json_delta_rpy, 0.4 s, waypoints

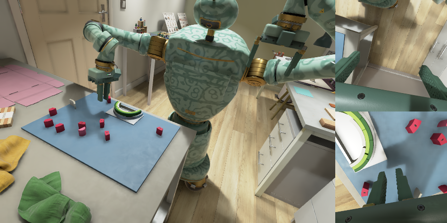R 472 -332 841, 14 -3 -99, 97 -20 14, 18. L 344 226 1077, 0 0 -100, 0 100 0, 110. Base. Camera 977 78 1218, -81 -21 -55, -34 93 15

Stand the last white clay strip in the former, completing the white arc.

{"right": {"position": {"x": 31.5, "y": -129.1, "z": -12.6}, "rotation": {"roll": 1.4, "pitch": 8.2, "yaw": -10.1}}, "left": {"position": {"x": 0.2, "y": 0.5, "z": -0.2}}, "base": {"forward": 0.0, "left": 0.2, "turn_left": 0.0}}
